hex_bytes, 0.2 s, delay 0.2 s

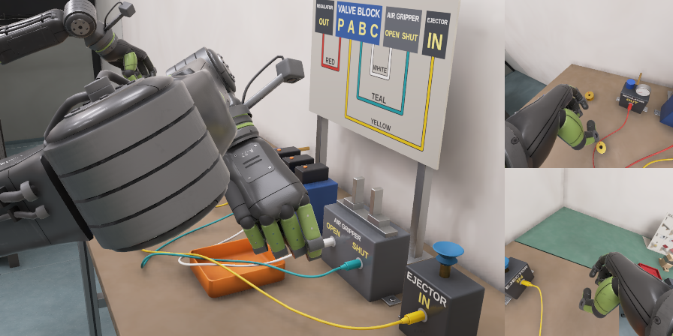R 57 303 534, 33 93 12, 35 -1 -93, 13, tips 17 27 106, 17 67 107, 6 44 74, -10 40 66, -21 39 60. L -242 277 1244, 41 90 -12, -28 0 -96, 13, tips 17 -27 106, 17 -67 107, 7 -44 74, -10 -40 66, -21 -39 60. Base. Camera 508, 0 36 93, 100 0 0

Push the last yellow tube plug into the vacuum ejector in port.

8088067FE800800800DE18008008008008008008008008008008008008008008008017FB805800800800DCD800800800800800800800800800800800800800800800800800800
